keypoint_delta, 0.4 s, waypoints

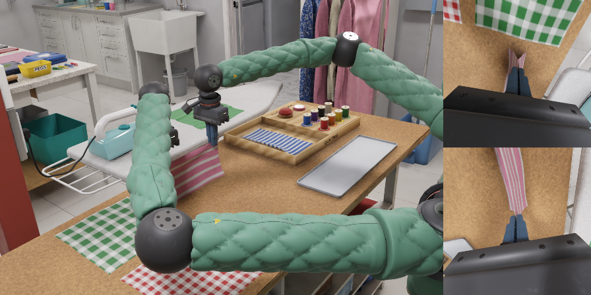R -61 587 1313, 0 100 0, -75 0 66, 2. L -200 587 1153, 0 100 0, -75 0 66, 2. Base. Camera 706, -2 42 91, 100 5 0

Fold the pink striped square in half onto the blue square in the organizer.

R500462500503501498496501504 L500462500503501497496501503 B500500500
